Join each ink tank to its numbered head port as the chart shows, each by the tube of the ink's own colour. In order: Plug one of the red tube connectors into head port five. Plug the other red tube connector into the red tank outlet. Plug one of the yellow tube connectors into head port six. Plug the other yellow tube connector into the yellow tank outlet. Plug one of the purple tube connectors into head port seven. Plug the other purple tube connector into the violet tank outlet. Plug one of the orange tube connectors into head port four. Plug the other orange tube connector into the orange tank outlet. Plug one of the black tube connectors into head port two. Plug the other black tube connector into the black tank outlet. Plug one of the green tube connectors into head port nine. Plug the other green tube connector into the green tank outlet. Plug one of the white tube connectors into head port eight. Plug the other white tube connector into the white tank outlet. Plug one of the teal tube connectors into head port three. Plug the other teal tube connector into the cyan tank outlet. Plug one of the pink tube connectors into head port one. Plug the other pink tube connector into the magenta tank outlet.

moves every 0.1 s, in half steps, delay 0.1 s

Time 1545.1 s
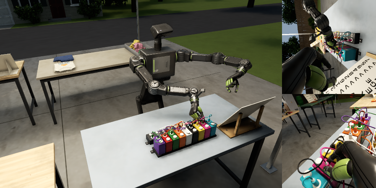C529 R600702510552565445427500431000t515540624i515561626m507545562r490543556l478542551e519664569 L658666545493571430600500490013t515473624i515433625m506456574r490460566l479461559e661639643

hold
Rt506539477i510456474
Rt504528485i507465482m500500502r500499502l500499501
Rt501506496i502487494m499499507r500499503l501499503
Rt500490500i500504499m499499510r500498508l501498507
Rt500488500i500507499r500499505l500499505
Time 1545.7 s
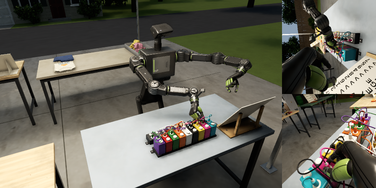C529 R600702510552565445427500431000t515537624i515560625m506544567r490542558l478540553e519664569 L658666545493571430600500490013t515473624i515433625m506456574r490460566l479461559e661639643

Rt500488501i500507500m500500505l500499503
Rt499494501i499505500r500500502l500500502
Ri499501500
Rt500501500m500500501r500500502
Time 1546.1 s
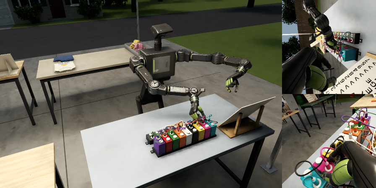C529 R600702511552565445427500431015t515526624i515568625m506544574r490541564l478539558e519664569 L658666545493571429600500490013t515473624i515433625m506456574r490460566l479461559e661639643

Rr500500502l501500501
Ri500499500r500499501
Rr500499501l500500501
R495496504
R487486511500494500500
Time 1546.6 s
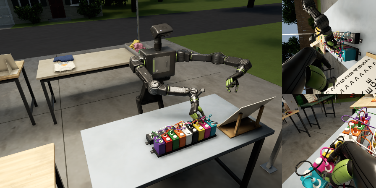C529 R600702511552565445427500431013t515527624i515567625m506544574r490540566l479539559e519664569 L658666545493571430600500490013t515473624i515433625m506456574r490460566l479461559e661639643

R479476519500486500500
R472468523503482503500e451484472
R472466528507478506500e446476471
R476466533509474512500
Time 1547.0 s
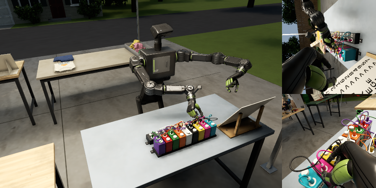C529 R596697515557567452435500424013t515527624i515567625m506544574r490540566l478539560e511663565 L658666545493571430600500490013t515473624i515433625m506456574r490460566l479461559e661639643

R479468534511472517500
R476466539512472519500
R470466545512472519500
R455464556511478517500e458470484
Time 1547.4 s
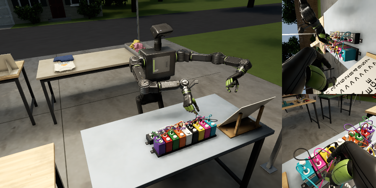C529 R591690524556577469452499412013t515527624i515567625m506544574r490540566l478539560e501658560 L658666545493571430600500490013t515473624i515433625m506456574r490460566l479461559e661639643

R439464566508484514500e452474486
R428464570504492511500e451480489
R426468571503498507500e457486493
R428470570504500505500e462488495
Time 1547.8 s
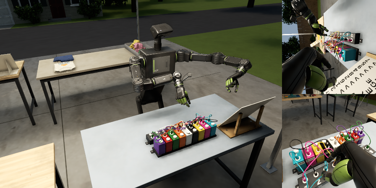C529 R578683538551583478461499408013t515527624i515567625m506544574r490540566l478539560e491652557 L658666545493571430600500490013t515473624i515433625m506456574r490460566l479461559e661639643

R428472570504500505500
R425472569502500506500e467490498
R429472565501500504500e471462496
R438476558503502503500e476440494
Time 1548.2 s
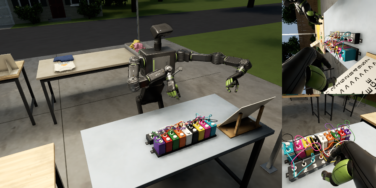C529 R562677554548585479462499408013t515527624i515567625m506544574r490540566l478539560e482650556 L658666545493571430600500490013t515473624i515433625m506456574r490460566l479461559e661639643

R451480546503502503500e483442496
R471488526e491464499
R488496509501500502500
R498498501
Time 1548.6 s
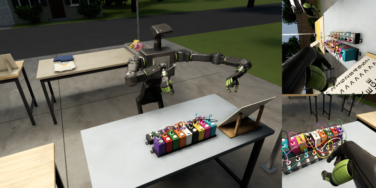C529 R554674562547586480461500408013t515527624i515567625m506544574r490540566l478539560e478639555 L658666545493571429600500490013t515473624i515433625m506456574r490460566l479461559e661639643

hold
hold
hold
hold
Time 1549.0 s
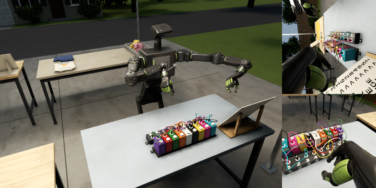C529 R554674562546586480462500408013t515527624i515567625m506544574r490540566l478539560e478639555 L658666545493571430600500490013t515473624i515433625m506456574r490460566l479461559e661639643

hold
hold
hold
hold
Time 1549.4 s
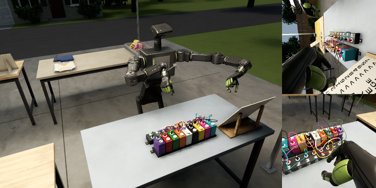C529 R554674562546586480461500408013t515527624i515567625m506544574r490540566l478539560e478639555 L658666545493571430600500490013t515473624i515433625m506456574r490460566l479461559e661639643

hold
hold
hold
hold
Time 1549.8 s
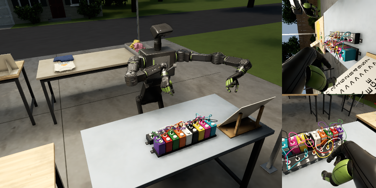C529 R554674562546586480461500408013t515527624i515567625m506544574r490540566l478539560e478639555 L658666545493571430600500490013t515473624i515433625m506456574r490460566l479461559e661639643

done
